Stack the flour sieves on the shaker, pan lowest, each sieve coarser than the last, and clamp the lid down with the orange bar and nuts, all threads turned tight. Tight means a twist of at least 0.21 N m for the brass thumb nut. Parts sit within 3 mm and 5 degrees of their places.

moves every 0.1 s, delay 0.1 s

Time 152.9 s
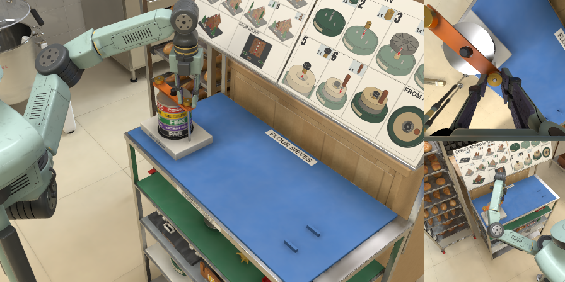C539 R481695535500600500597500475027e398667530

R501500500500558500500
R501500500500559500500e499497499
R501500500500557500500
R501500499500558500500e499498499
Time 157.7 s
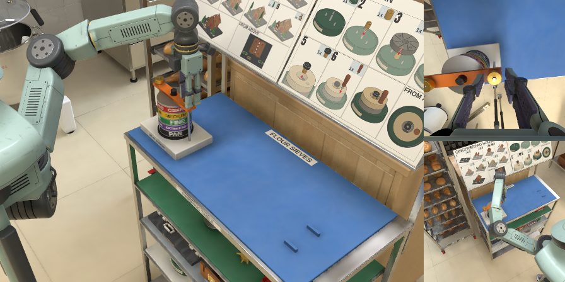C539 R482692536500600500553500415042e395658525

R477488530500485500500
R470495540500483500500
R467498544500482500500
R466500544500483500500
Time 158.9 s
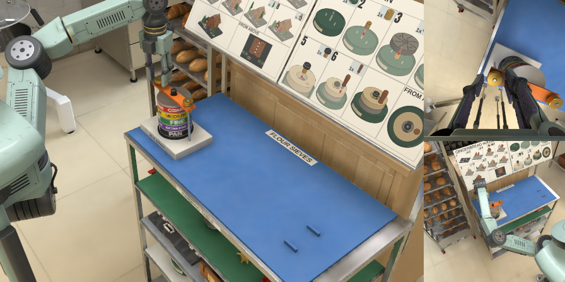C539 R459695565500600500587500451042e381659525

R500500500500500500460
R500500500500500500460
R500500500500500500460
hold
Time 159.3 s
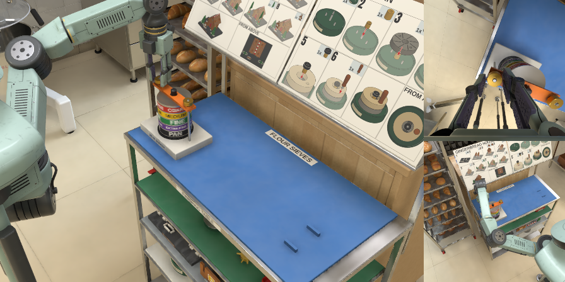C539 R459695565500600500587500451031e381659525

hold
hold
hold
hold
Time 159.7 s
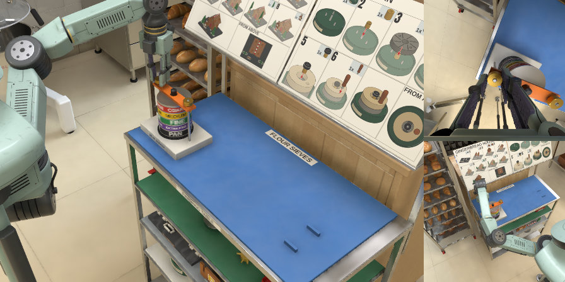C539 R459695565500600500587500451028e381659525

R500500500500520500500
R500500500500541500500
R500500500500550500500
R500500500500549500500
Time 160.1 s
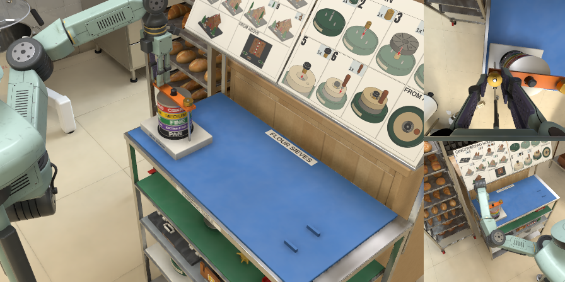C539 R459695565500600500564500423027e381661526

R500500500500550500500
R500500499500551500500
R500500499500551500500
R500500499500551500500
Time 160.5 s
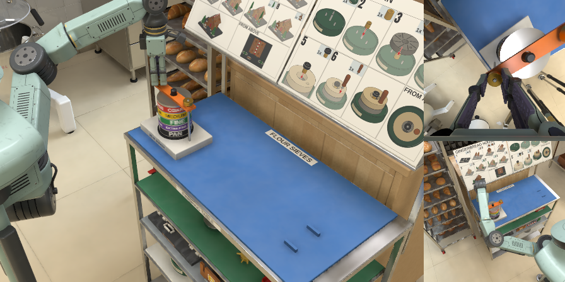C539 R459695565500600500506500400027e382665529

R500500499500550500500
R499500499500550500500
R499500499500550501500e501500500
R499500499500551501500
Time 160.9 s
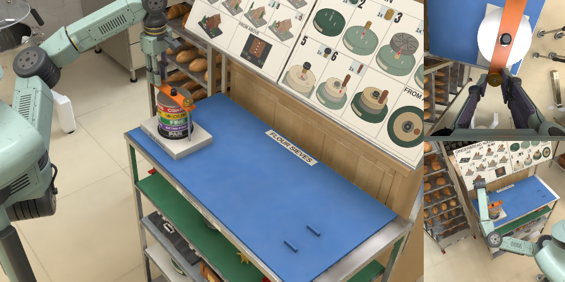C539 R459695565501600500432501427027e382669531

R499500500500551501500
R499500500499549500500e500500500
R499500500500541500500e498493497
R499500501501534500500
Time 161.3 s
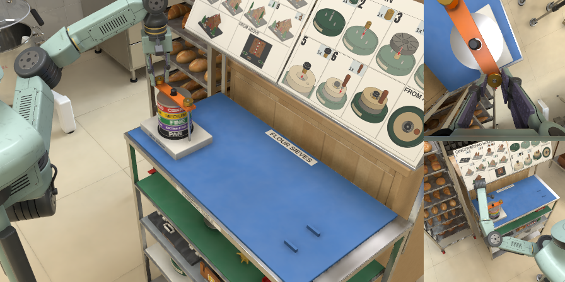C539 R459695564500600499401500489027e383670531

R499500502500530500500
R500500502500528500500
R500500502500528500500
R500500502501530500500
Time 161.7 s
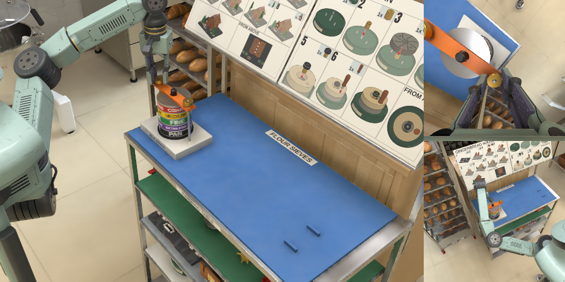C539 R459696564500600499405500532027e383670531

R500500501501530500500
R500500501501528500500
R500500501500517500500
hold
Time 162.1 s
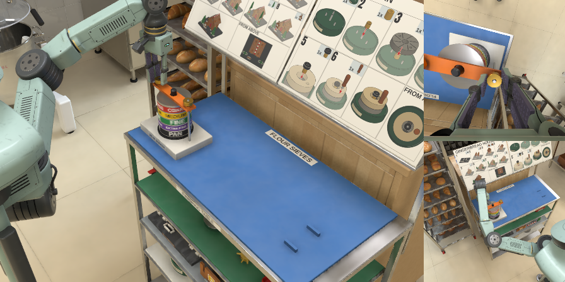C539 R459696564500600500425500566028e383672532

hold
R500500501500511500500e498496498
R500500501500521500500e497490496
R500500500500525500500
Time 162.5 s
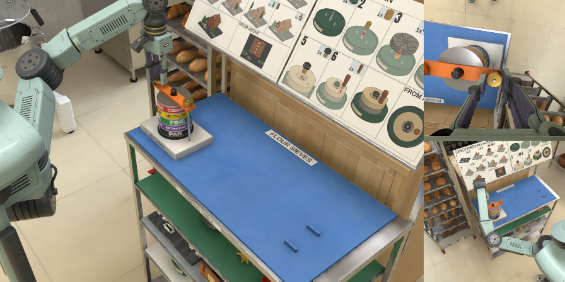C539 R459696565500600500433500574028e384671532

R499500500500523500500
R499500500500515500500
hold
hold
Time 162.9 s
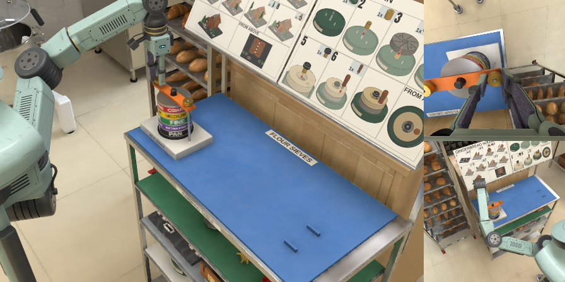C539 R459695564500600499453501588028e383670531

R499500501501501500510
R499500501501501500509
hold
hold
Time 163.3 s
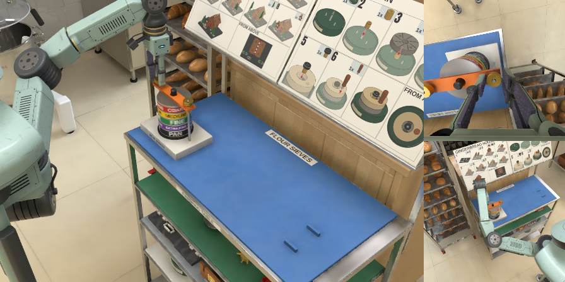C539 R459695565500600500454500589036e383670531

R501499499
R500491499
R499482498501500499533
R496475492505500497500
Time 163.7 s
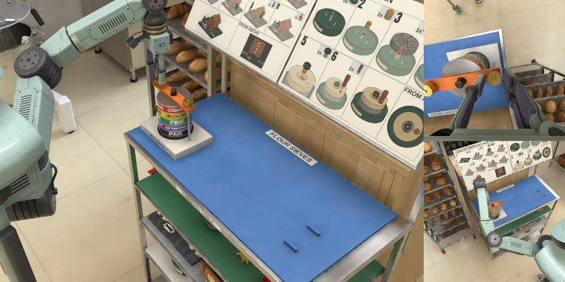C539 R459693565500600500454500589037e383670531

R491472485509501495500
R488474480513501493500
R487477478514501492500
R486480477515501492500
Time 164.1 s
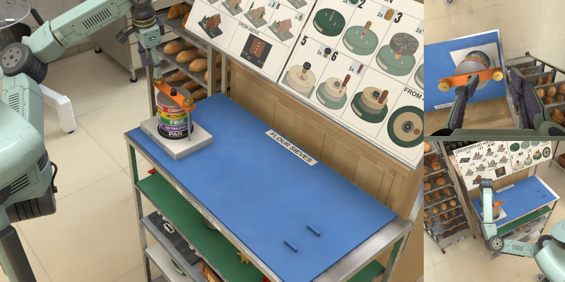C539 R455682558508598515455490589066e375665527

R486480477515500491500
R487480477513499491500
R488481478512499492500
R490486484509499494500
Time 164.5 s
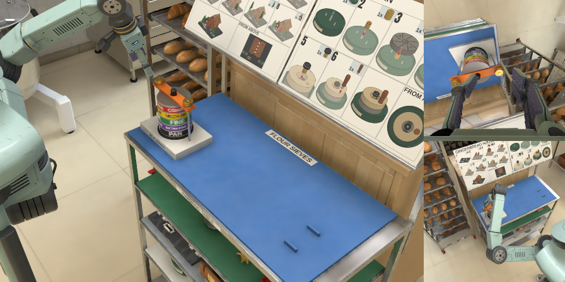C539 R449674548520591536452477585070e360663521

R493491489506500495500
R497495495
hold
R500500500
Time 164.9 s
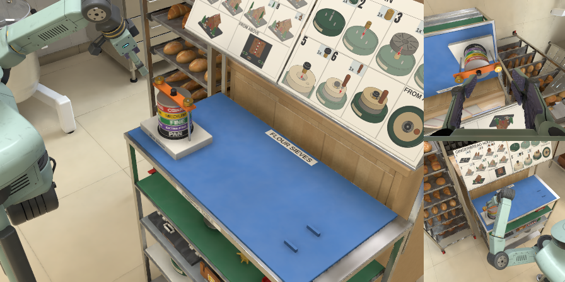C539 R447670544525587543451473583070e354663518

hold
hold
hold
hold
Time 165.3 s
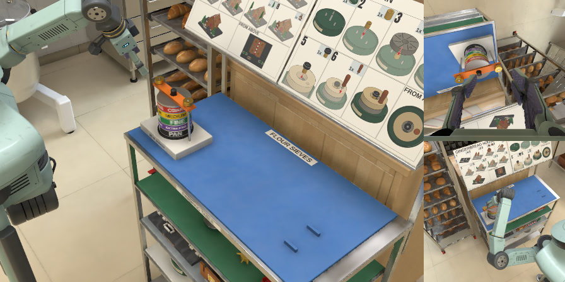C539 R447670544525587543451473583070e354663518

hold
hold
hold
hold
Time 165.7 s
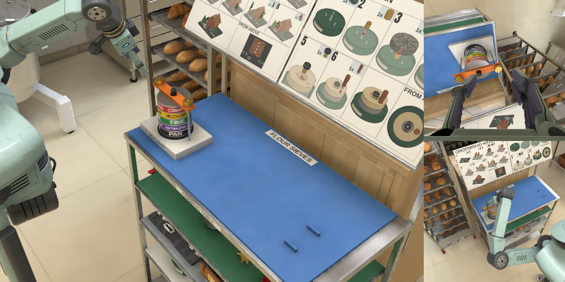C539 R447670544525587543451473583070e354663518

done
